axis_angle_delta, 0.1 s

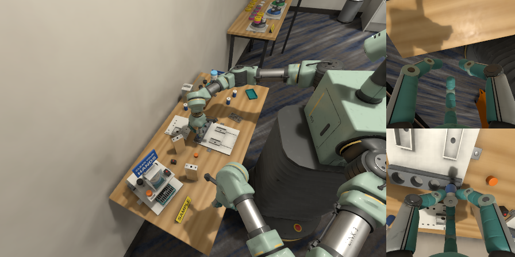R 581 -96 85, 0 0 -100, 59 81 0, 20, tips 0 -18 146, 16 9 146, -16 9 146. L 420 273 140, 0 0 -100, 0 -100 0, 34, tips 0 25 147, 22 -12 147, -22 -13 147. Base. Camera 466 486 884, 15 -59 -79, -99 -15 -7

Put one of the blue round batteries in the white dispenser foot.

right position: 0.0 0.0 -0.1; gripper: 0.5; thumb: 0.0 1.0 -0.5; index: -1.3 -0.7 -0.7; middle: 1.3 -0.8 -0.7
left position: 0.0 0.0 0.0; rotation: 0.66 -0.74 -0.11 0.1; gripper: 3.4; index: 0.0 0.0 0.0; middle: 0.0 0.0 0.0
base: 0.0 0.0 0.0
